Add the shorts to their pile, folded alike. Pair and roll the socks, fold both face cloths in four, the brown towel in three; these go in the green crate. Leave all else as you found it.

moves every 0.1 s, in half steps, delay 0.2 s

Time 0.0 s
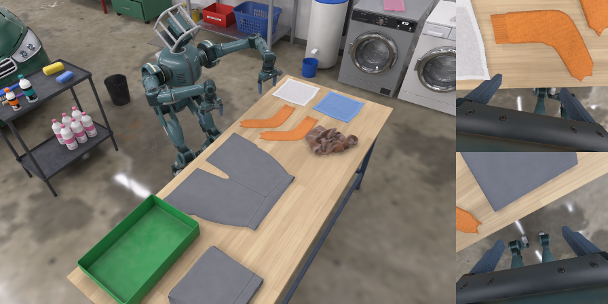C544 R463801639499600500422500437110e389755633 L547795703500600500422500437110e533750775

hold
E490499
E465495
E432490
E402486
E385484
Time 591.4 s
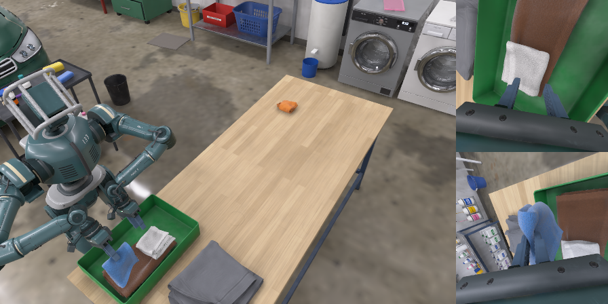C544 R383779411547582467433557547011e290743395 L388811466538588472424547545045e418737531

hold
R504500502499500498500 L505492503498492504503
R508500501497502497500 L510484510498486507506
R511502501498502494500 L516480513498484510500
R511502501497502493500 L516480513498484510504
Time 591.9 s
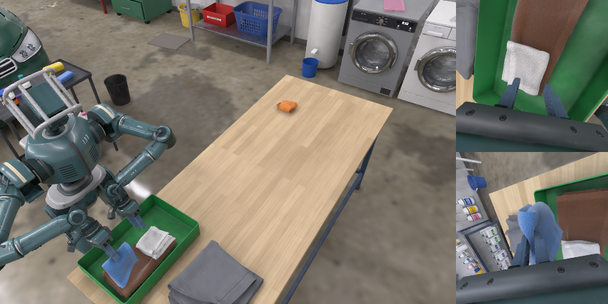C544 R383779411547582467433558547011e291743396 L388810466538589473422546543045e418737531

R511504501495500494500 L516478513499482511500
R511504501496500495500 L517478515499482511503
R511504501498502494500 L520478515499480511500
R511506504497502493500 L518478516499480511504
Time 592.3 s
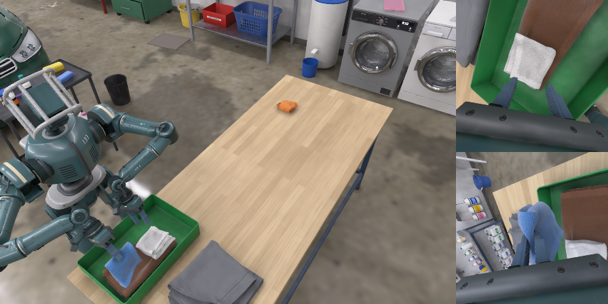C544 R386779412550579464436562545011e292744396 L392805469534591476414540532055e421736537

R511508504494500492500 L520478518497478513500
R510508502494500492500 L522480518497478513504
R510508502495502491500 L525482521500476513500
R508510504497502493500 L525482521500476513504
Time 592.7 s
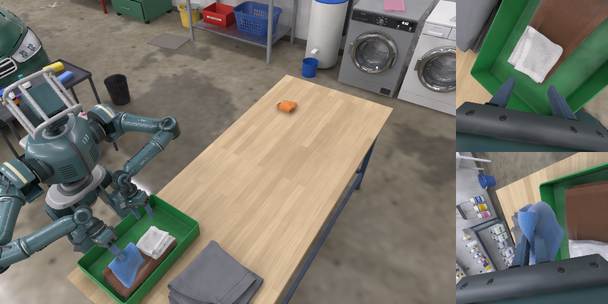C544 R388781412553575462439566544011e293746396 L396800473529593479407533518062e423734544

R505514503495500494500 L529482523499474511500
R504516505495500494500 L531484526500472510504e505488535
R505520506496500495500 L534484529502470512500
R505526506496500495500 L535482531502470512505
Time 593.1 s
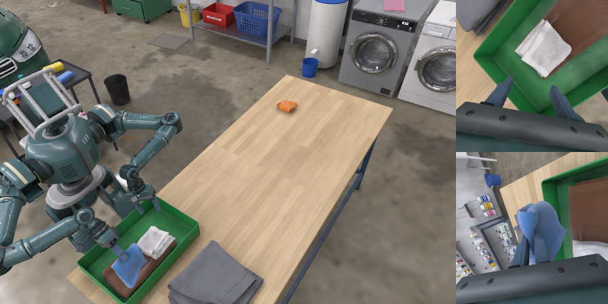C544 R390783413557571459442570542011e294748396 L401796478524596483403524500070e425734552

R504530505496500495500 L538484534502470512500
R504532505496500495500 L539486532500470510504
R504532505497500493500 L538486531500470510500
R502534506497500493500 L534488529500468513504
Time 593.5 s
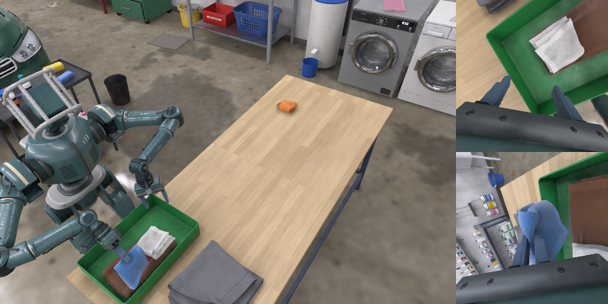C544 R391789414559569457444573540011e294751397 L409793484518598489404515478079e426732560

R499534506496500495500 L531490526500468513500
R498532504496500495500 L527492524502470512503
R494530505 L521494519503474510500
R489530506 L516496513502478509500
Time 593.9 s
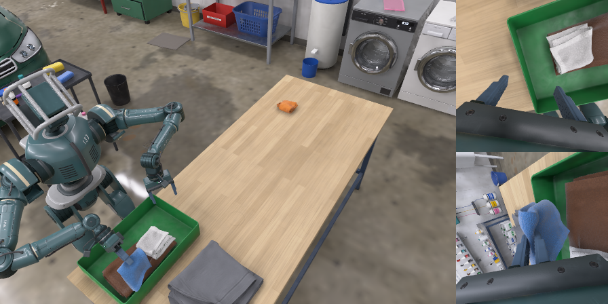C544 R391796415562565456447576538011e294756398 L416790491512599492411507456087e426732569

R486530509e497508503 L513498510501482504500
R485530510 L512498511501488502500
R483528511 L510498510501490502500
R482528512 L510498510500490503503
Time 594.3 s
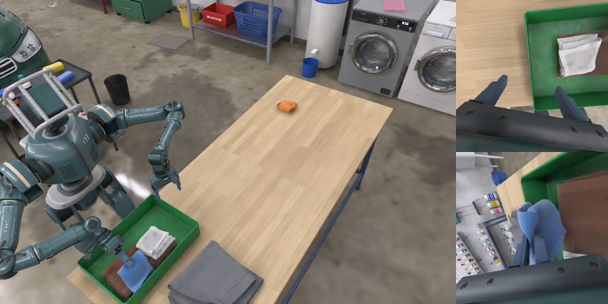C544 R389803417562564455448577538011e293759398 L420789494507600495419502441090e425733572

R483528514501500502500 L509498508501492502500
R484526513504500505500e501502502 L509500508501492502504
R483528514505500506500 L509500508501490502500
R482526512505500506500 L509498508503490503500
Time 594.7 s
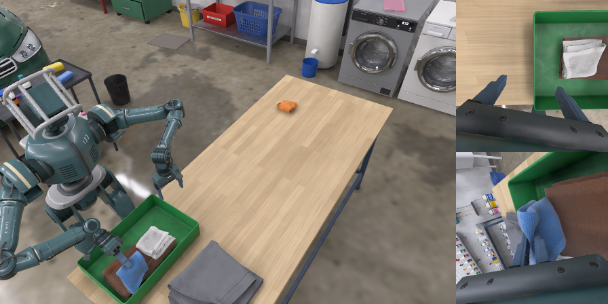C544 R385809420562564455448576538011e292761399 L423789496505600496424501435093e425733573

R482526512503500507500 L506498508501492502500
R482524512502500506500 L507498505501492502500e499494506
R484522513504500505500 L507500505500492503500e498490501
R486518511505502506500 L505500503500492503503e499496506
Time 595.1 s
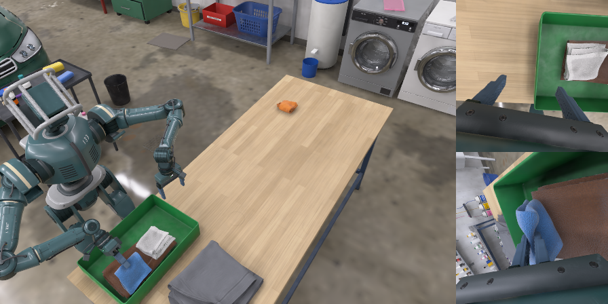C544 R381815422559569458444572540011e291762399 L424788498504600497428501430095e425733575

R488516510505500506500 L504498505501492502500
R489514509505500506500 L504500505501492502500
R489514506505500506500 L503500503501492502500
R491512508504500505500 L503500503501492502500
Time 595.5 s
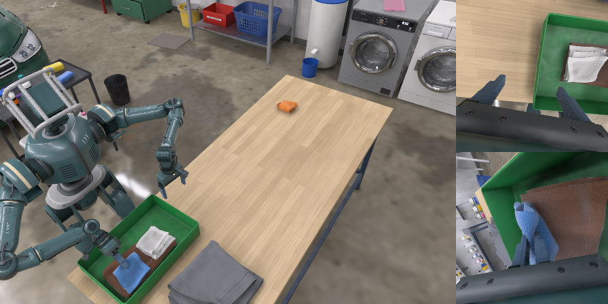C544 R378818425556572460441569543011e291763400 L425788499502600498433500426098e425732575

R492510506504500505500 L503498500501494502500
R492510506504500505500 L503498500501494502500
R494508505504500505500 L501500502501494502500
R492508506504500505500 L500500500500494500503
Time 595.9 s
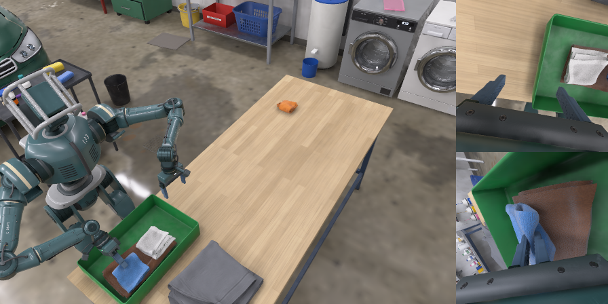C544 R376821426553575462439566544011e290764400 L426788500501600499437500422098e425732575

R493506503504500505500 L500500500500494500500
R494504502504500505500 L500500500500496503500
hold
L500500500500498500500
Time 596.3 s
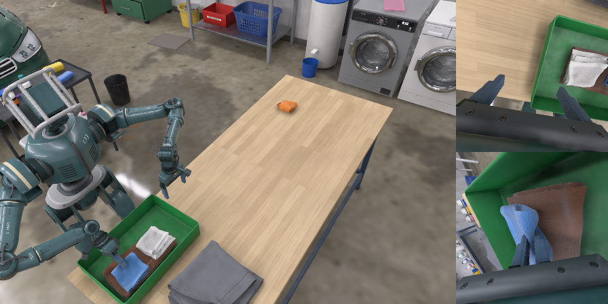C544 R375823427551578464437563546011e290764400 L426788500501600499441500419101e425732575

hold
hold
R495506504501500504500
R489510509503500507500
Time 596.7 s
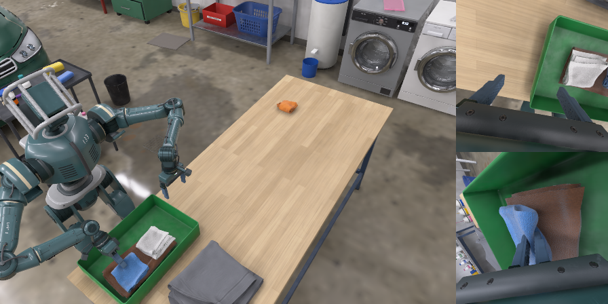C544 R374823427550579464436562546011e290764400 L426788500500600499442500419101e425732575

R486514511506500511500
R484514513508500509500
R486512511506500508500
R488510510505500506500
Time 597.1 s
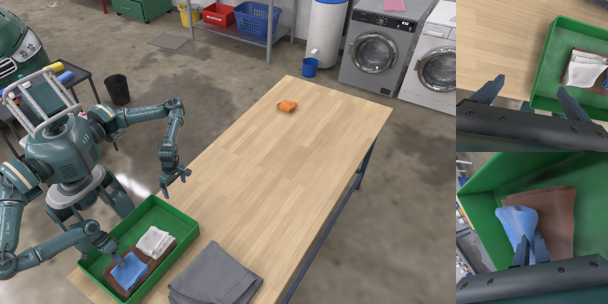C544 R372825429546582466433557548011e290764400 L426788500500600499442500419101e425732575

R492506506504500505500
hold
hold
hold
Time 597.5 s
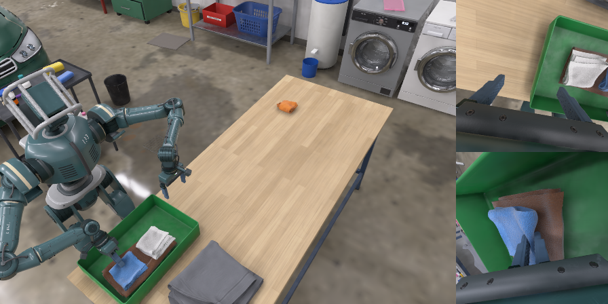C544 R370827431543585469431553550011e290765400 L426788500500600499442500419101e425732575

R500500497500500500508
R500500497500500500510
R502498499500502500507
R502498499500502500507
R500496500
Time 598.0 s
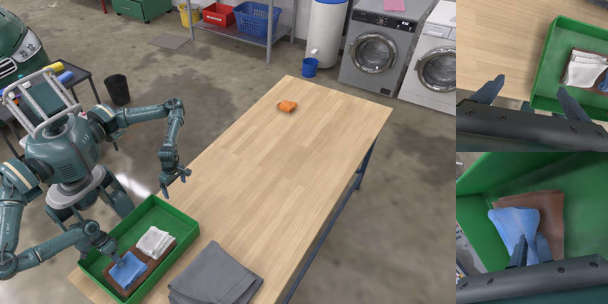C544 R370827431543585469431553550021e290764400 L426788500500600499442500419101e425732575

R500496500500500500512
R500496500501500502500
R498496501500500503506
R497494503500500503500
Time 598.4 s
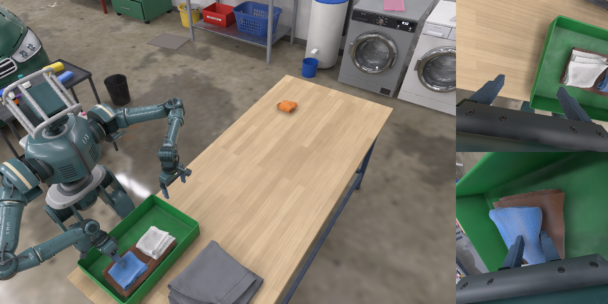C544 R370826431543585468432553550036e290764400 L426788500500600499442500419101e425732575

R497494503501500502500
R494490502
R494488505501500502500
R492486506
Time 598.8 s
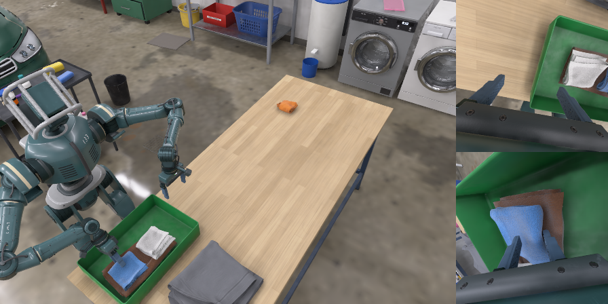C544 R370825431541586469431552551042e291764400 L426788500500600499442500419101e425732575

R491484508501500502503
R489482506
R491480508501500502500
R492480506503500503500
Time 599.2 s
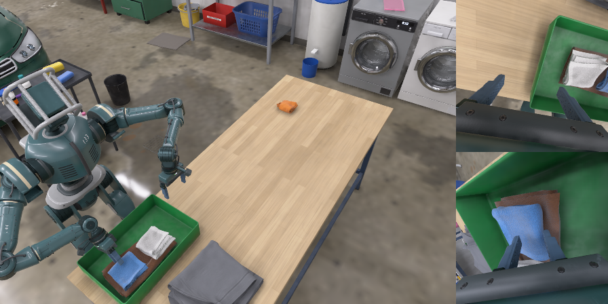C544 R368822432540586470430551551045e290762399 L426788500500600499442500419101e425732575

R494478505504500505500
R494476505504500505500
R495474504504500505500
R495476504504500505500
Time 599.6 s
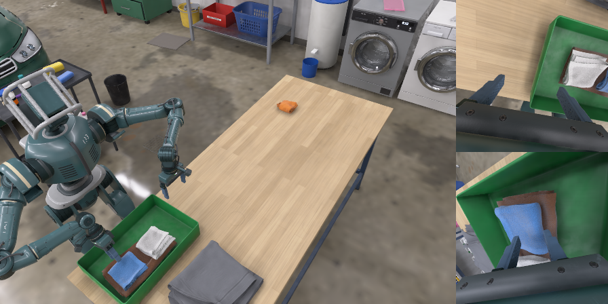C544 R366818434539588471429548552045e290760399 L426788500500600499442500419101e425732575

R495476504504500505500
R498484501
hold
hold
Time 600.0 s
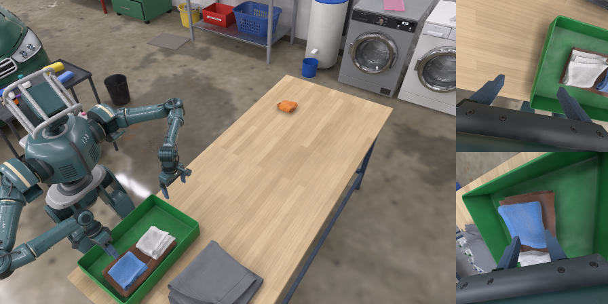C544 R365812434536590474428545553045e290758398 L426788500500600499442500419101e425732575

hold
R496488495503500503500
R492474491505500506503
R489462486505498509500
